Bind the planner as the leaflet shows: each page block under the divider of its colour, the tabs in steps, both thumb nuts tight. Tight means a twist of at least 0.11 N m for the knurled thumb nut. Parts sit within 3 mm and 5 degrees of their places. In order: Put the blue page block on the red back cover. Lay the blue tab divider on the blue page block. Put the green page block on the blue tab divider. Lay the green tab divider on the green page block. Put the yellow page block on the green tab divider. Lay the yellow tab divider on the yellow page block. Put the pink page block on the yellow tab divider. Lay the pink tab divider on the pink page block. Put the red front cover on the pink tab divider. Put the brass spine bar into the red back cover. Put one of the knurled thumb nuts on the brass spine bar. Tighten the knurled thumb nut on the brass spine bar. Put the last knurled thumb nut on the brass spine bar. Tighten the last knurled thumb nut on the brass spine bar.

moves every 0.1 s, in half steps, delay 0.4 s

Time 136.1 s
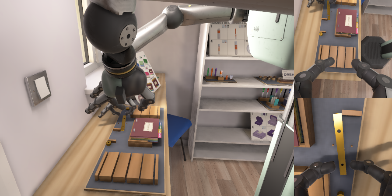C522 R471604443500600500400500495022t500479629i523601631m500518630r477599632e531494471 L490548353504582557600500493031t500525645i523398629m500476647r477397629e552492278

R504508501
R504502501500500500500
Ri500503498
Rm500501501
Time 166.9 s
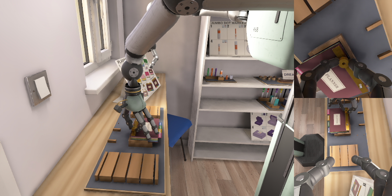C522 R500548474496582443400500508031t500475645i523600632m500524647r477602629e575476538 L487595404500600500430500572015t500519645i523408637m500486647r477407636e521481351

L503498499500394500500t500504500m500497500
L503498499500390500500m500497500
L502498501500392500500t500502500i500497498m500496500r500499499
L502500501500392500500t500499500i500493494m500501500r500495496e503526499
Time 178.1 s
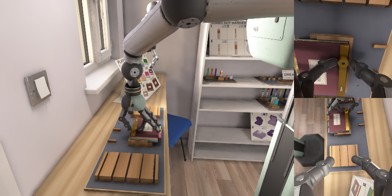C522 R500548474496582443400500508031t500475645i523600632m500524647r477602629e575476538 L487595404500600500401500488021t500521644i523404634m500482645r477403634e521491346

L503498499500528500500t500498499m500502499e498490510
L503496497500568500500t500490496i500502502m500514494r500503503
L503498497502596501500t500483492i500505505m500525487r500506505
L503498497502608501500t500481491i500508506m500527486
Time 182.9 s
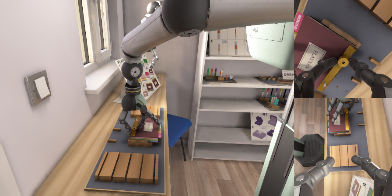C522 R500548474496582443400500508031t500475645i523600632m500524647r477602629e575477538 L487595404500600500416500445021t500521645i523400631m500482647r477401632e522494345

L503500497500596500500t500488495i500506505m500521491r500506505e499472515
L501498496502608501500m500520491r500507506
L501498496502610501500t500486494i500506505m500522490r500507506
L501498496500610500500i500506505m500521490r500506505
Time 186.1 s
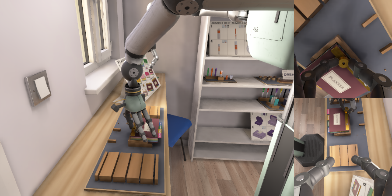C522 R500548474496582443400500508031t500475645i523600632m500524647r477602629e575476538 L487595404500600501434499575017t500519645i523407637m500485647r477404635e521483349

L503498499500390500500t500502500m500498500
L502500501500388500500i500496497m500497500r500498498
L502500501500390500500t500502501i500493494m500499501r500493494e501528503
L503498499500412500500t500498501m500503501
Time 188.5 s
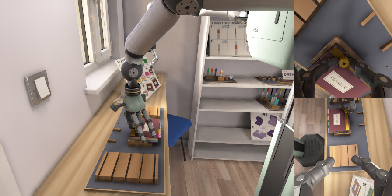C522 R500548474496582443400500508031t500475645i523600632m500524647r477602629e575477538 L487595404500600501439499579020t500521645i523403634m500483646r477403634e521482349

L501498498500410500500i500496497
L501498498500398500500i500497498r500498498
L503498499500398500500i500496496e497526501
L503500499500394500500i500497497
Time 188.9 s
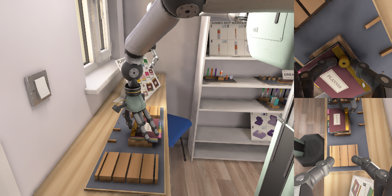C522 R500548474496582443400500508031t500475645i523600632m500524647r477602629e575477538 L487595404500600501419500558025t500523645i523403634m500480646r477399631e521485348

L502498501500396500500t500499500
L503498499500414500500t500496500i500496496m500504500
L501498498500438500500t500495500
L501498498500478500500
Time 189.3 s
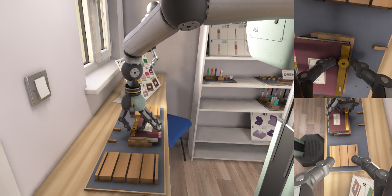C522 R500548474496582443400500508031t500475645i523600632m500524647r477602629e575477538 L487595404500600501401500484026t500523645i523402633m500479646r477399631e521491346

L503498497500524500500t500496500m500504500
L503498497500562500500t500494498i500496497m500509497r500499499
L503498497500586500500t500485494i500499499m500523490r500501501
L503498497500598500500t500477489i500503502m500534481r500504504e498472516
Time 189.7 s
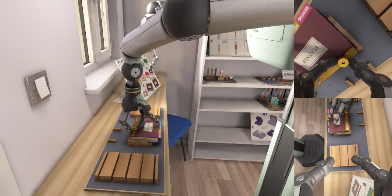C522 R500548474496582443400500508031t500475645i523600632m500524647r477602629e575477538 L487595404500600501418500443019t500519645i523402633m500483646r477400631e522495345

L503498497500600500500t500479490i500507505m500530484r500507505
L503498497499600502500i500506505m500528486r500507506
L504498495502596501500t500483493i500505503m500523489
L502498494500580500500t500493497i500500499m500510496r500499500
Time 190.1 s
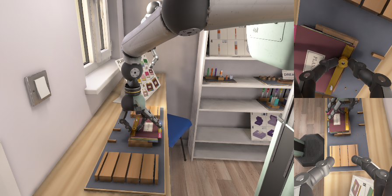C522 R500548474496582443400500508031t500475645i523600632m500524647r477602629e575477538 L487595404500600500400500497014t500517644i523401633m500486645r477401633e521490346

L502498494500560500500t500501500i500497497m500501500r500496497
L503498497500518500500m500499500
L503498497500474500500
L501500498500438500500t500500499m500499500e502516501
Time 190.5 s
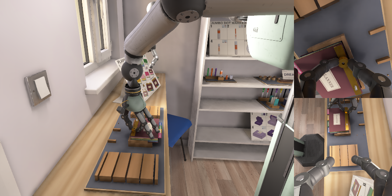C522 R500548474496582443400500508031t500475645i523600632m500524647r477602629e575477539 L487595404500600500422500562014t500517644i523408637m500486646r477407637e521485349

L501500498500414500500t500502500m500498500
L503498499500404500500t500503500m500497500
L503496499500402500500
L503498499500402500500t500501500i500499499r500497497
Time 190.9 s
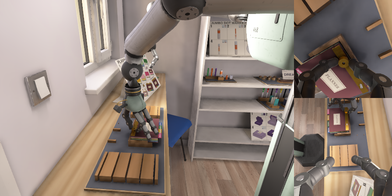C522 R500548474496582443400500508031t500475645i523600632m500524647r477602629e575477538 L487595404500600500415500553018t500519645i523404634m500484646r477406636e521486349

L502498501500402500500i500493495m500500501r500492493
L503498499500418500500t500496501m500504501
L503498499500438500500t500496500
L501498498500480500500t500496500m500504500
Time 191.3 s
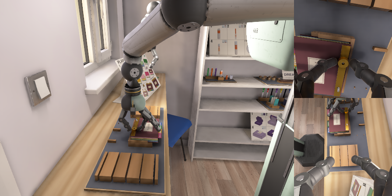C522 R500548474496582443400500508031t500475645i523600632m500524647r477602629e575477538 L487595404500600500402500482023t500522645i523404634m500481646r477406636e521492346

L503500499499526502500m500505498
L503500497499562502500t500492497i500503503m500515494r500499499e500478511
L503498497500586500500t500486494i500506505m500523489r500502502
L501498496500596500500t500485494i500508507r500505504
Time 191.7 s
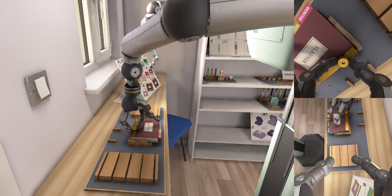C522 R500548474496582443400500508031t500475645i523600632m500524647r477602629e575477538 L487595404500600500418500443018t500519645i523397629m500483647r477401633e522495345

L501498496502598501500i500507505r500506504
L502496494502598501500i500506505m500521491r500506504
L502498494500600500500t500488495i500505504m500518492
L501498496500582500500t500495498i500499500m500508497r500499500
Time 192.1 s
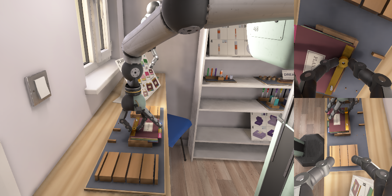C522 R500548474496582443400500508031t500475645i523600632m500524647r477602629e575476538 L487595404500600500400500498014t500517644i523402633m500486646r477404635e521490347

L501498496500558500500t500501500i500497498m500499500r500497498
L501498496500518500500r500497498
L503498497500474500500t500501500
L503498497500438500500t500501500m500499500e501514498
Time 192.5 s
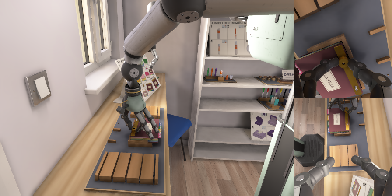C522 R500548474496582443400500508031t500475645i523600632m500524647r477602629e575476538 L487595404500600500422500563014t500518644i523407637m500486646r477409638e521485349

L503500499500414500500t500502500m500498500
L503498499500402500500t500503500m500497500
L503498499500400500500
L503498499500400500500t500501500i500497497m500497500r500496497
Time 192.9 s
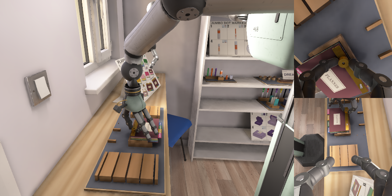C522 R500548474496582443400500508031t500475645i523600632m500524647r477602629e575477538 L487595404500600500415500553018t500520645i523404635m500484646r477406636e521486348

L502498501500402500500t500499500i500494494m500501500r500491493
L502498501500418500500t500495500m500504500
L503498499500442500500i500495496
L501498496500482500500t500496500m500504500
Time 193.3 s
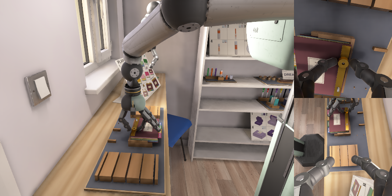C522 R500548474496582443400500508031t500475645i523600632m500524647r477602629e575477538 L487595404500600500402500482023t500522645i523404635m500481646r477405636e521492346

L503500497500526500500t500496499i500500501m500506498
L503498499499562502500t500488495i500504504m500519491r500501501e500480511
L503498497499586502500t500481491i500507506m500530484r500505504
L503498497500598500500t500482492m500527486r500507506
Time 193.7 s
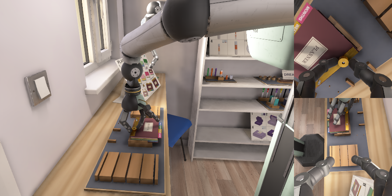C522 R500548474496582443400500508031t500475645i523600632m500524647r477602629e575477538 L487595404500600500418500443018t500519645i523397629m500484647r477399631e522495345

L501498496500598500500t500482492i500509507r500508506
L502498494502600501500i500506505m500526487r500506505
L502498494502596501500t500485494m500523490r500505503e497468514
L502498494500582500500t500493498i500498499m500510497r500499500
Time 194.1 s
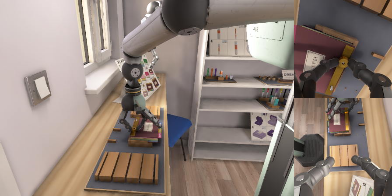C522 R500548474496582443400500508031t500475645i523600632m500524647r477602629e575476538 L487595404500600500400500498013t500517644i523403634m500486645r477403634e521491347

L503498497500560500500t500501500i500496497m500500501r500496497
L501498496500536500500i500496497m500499500
hold
L503498497t500500499m500499499
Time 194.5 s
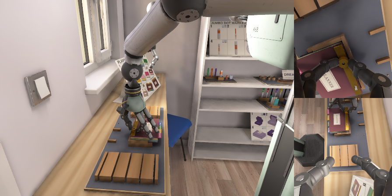C522 R500548474496582443400500508031t500475645i523600632m500524647r477602629e575477538 L487595404500600501422500562014t500518644i523409639m500486646r477410639e521484349

Lt500502499m500498499
hold
L503498499500498500500t500502500
L503498499500482500500t500501500
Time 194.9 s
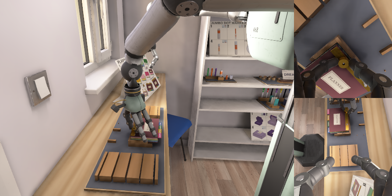C522 R500548474496582443400500508031t500475645i523600632m500524647r477602629e575477538 L487595404500600500433500574018t500520645i523408638m500484646r477405636e521483349

L504498500500460500500i500496497m500498500r500498499
L503498497500434500500t500500501i500494496m500498501r500496496
L503498499500412500500t500501501m500497501r500495496
L503500499500404500500i500495496
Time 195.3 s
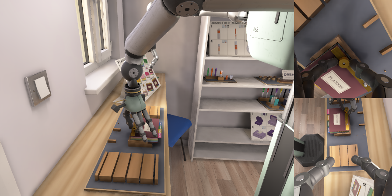C522 R500548474496582443400500508031t500475645i523600632m500524647r477602629e575477538 L487595404500600500429500570021t500521644i523407638m500483645r477405636e521483349

L503498499500404500500
L501498498500402500500i500496496r500496496
L501498498500404500500t500499500i500496496m500501500r500497497
L503498499500418500500t500495500m500504500
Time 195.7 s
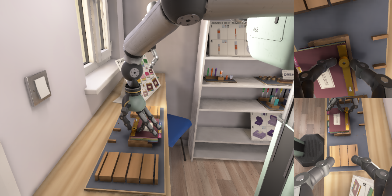C522 R500548474496582443400500508031t500475645i523600632m500524647r477602629e575477538 L487595404500600500401500517024t500522645i523403634m500480646r477402633e521489347

L503498499500444500500
L503500499500486500500t500495500m500504500
L503498499500530500500t500498499m500502499e498490512
L503498499500566500500t500491496i500498498m500514494r500499499
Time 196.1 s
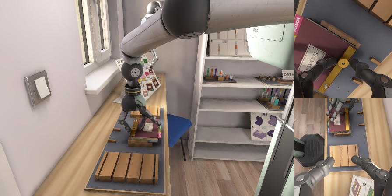C522 R500548474496582443400500508031t500475645i523600632m500524647r477602629e575477538 L487595404500600500413500450023t500521645i523402633m500481646r477401632e522495345

L503498497500588500500t500483492i500501501m500525488r500502502
L503498497502596501500t500478489i500504503m500531483r500505504
L503498497502600501500t500477489i500505504m500531483r500506505e500472511
L503496497499598502500t500477489i500505504m500531483r500506505
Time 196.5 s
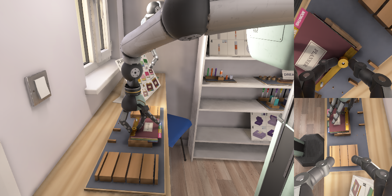C522 R500548474496582443400500508031t500475645i523600632m500524647r477602629e575477538 L487595404500600500407500464016t500518645i523402633m500484645r477401632e522493346

L503496497499598502500t500481492i500504503m500526487r500504503
L503498497500580500500t500493497i500500499m500510496r500499500
L501498496500560500500t500501500i500497498m500501500r500496497
L501498496502532501500m500499500
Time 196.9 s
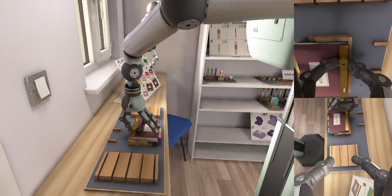C522 R500548474496582443400500508031t500475645i523600632m500524647r477602629e575476539 L487595404500600500407500536013t500517644i523407637m500486645r477407637e521487348

L503498497502510501500t500501500
Lt500501500
L503498497500500500500t500501500m500499500
L503498497500498500500
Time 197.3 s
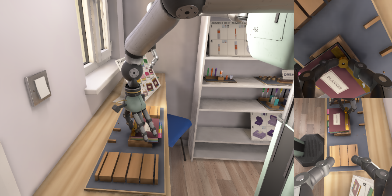C522 R500548474496582443400500508031t500475645i523600632m500524647r477602629e575476539 L487595404500600500432500574016t500519644i523406636m500485645r477406636e521484349

L503498499500482500500t500501499
L503498499500462500500
L503498497500440500500
L503498499500420500500t500499500
L503498499500412500500t500499500e501522498
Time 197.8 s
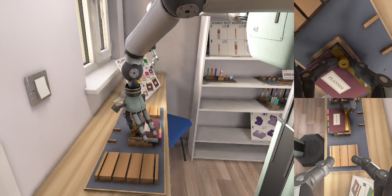C522 R500548474496582443400500508031t500475645i523600632m500524647r477602629e575476538 L487595404500600500431500572019t500520644i523405636m500484645r477405635e521484349

L503498499500408500500i500499499m500499500r500499499
L502498501500408500500t500500501i500498498r500498498
L503498499500412500500t500502501i500492493m500499501r500493494
L501498496500426500500t500498501m500503501r500493494
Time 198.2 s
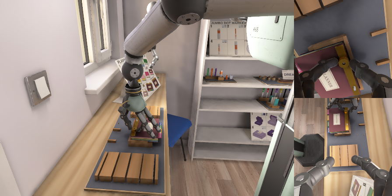C522 R500548474496582443400500508031t500475645i523600632m500524647r477602629e575476538 L487595404500600500405500531020t500520644i523405636m500483645r477405635e521489347

L501498498500448500500t500497501m500503501
L503498499500470500500m500504500
Lt500496500m500499500
Lt500495498m500508497
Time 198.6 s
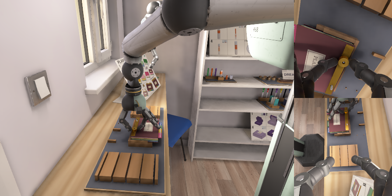C522 R500548474496582443400500508031t500475645i523600632m500524647r477602629e575476538 L487595404500600500406500465021t500521644i523405635m500482646r477401632e522494345

Lt500484493i500500499m500526488r500504503
Lt500474486i500503502m500540475r500506505
L503498499500506500500t500471483i500505504m500543470r500506505
L501498496500512500500t500470483i500505504m500542471r500506505
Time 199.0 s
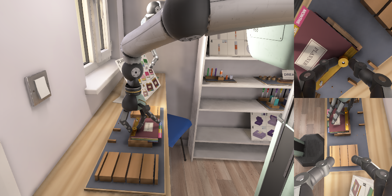C522 R500548474496582443400500508031t500475645i523600632m500524647r477602629e575476538 L487595404500600500415500448018t500519645i523400632m500483647r477397629e522495345

L503498497500518500500i500503502r500506505
L503498497500524500500t500471484i500502502r500507505
L503498497500532500500i500502501r500507504
L504498495499538502500
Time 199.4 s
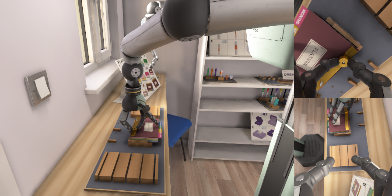C522 R500548474496582443400500508031t500475645i523600632m500524647r477602629e575476538 L487595404500600500413500451013t500517644i523407637m500486646r477403634e522494345

L504498495499542502500t500474487i500502501m500539475r500506504
L502498494500542500500t500472484m500542471r500507504e498486510
L503498493500542500500r500507504
L503498493500542500500r500503502
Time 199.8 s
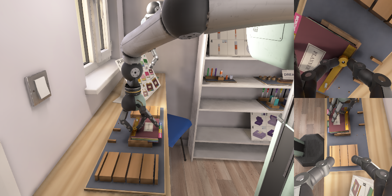C522 R500548474496582443400500508031t500475645i523600632m500524647r477602629e575476539 L487595404500600500405500469012t500516644i523411640m500486646r477411640e522493346

L503498493500542500500r500503501
L503498493499540502500
L503498493499532502500t500472485r500501500
L503498493500520500500r500502501
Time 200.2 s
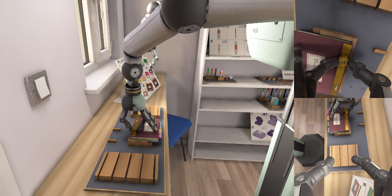C522 R500548474496582443400500508031t500475645i523600632m500524647r477602629e575477539 L487595404500600500400500501012t500516644i523416643m500486646r477418644e521490347

L501498492500516500500
L501498492499516502500
L503498497500496500500
hold
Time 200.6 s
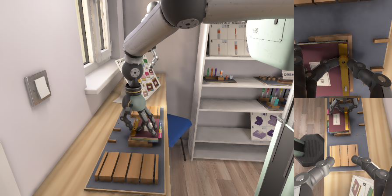C522 R500548474496582443400500508031t500475645i523600632m500524647r477602629e575477539 L488595404500600500403500526012t500516644i523416643m500486646r477420644e521488347

hold
hold
hold
Lt500481491i500497498m500530484
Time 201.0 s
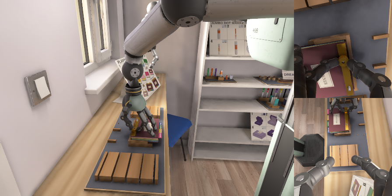C522 R500548474496582443400500508031t500475645i523600632m500524647r477602629e575477538 L488595404501600501404500529012t500516644i523416643m500487646r477422645e521489347

L501498496500494500500t500495498i500499500m500508497
L501498496500490500500t500501500m500500501
L503498497499490502500m500499500
L503498497499492502500t500500499
L503498497500492500500t500500499i500501501m500500499
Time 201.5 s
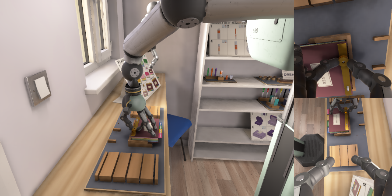C522 R500548474496582443400500508031t500475645i523600632m500524647r477602629e575477538 L488595404501600501404501527013t500517644i523417644m500486646r477422645e521489347

L501498496500490500500t500503500i500497498m500496500r500495498
L502498494499490502500m500496500
L505498493499482502500
L503498497502460501500i500493496m500498500r500493495
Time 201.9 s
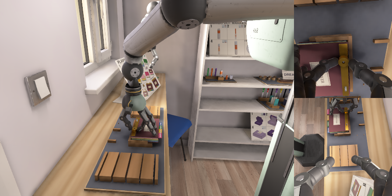C522 R500548474496582443400500508031t500475645i523600632m500524647r477602629e575477538 L488595404500600500402500520017t500519644i523415643m500484646r477422645e521489347

L503498499502438501500i500491494r500487491
L501500498500428500500t500501501i500486490m500499500r500485490
L501498498500432500500t500500501i500484488m500502500r500485489
L503498499500446500500t500497501m500505500
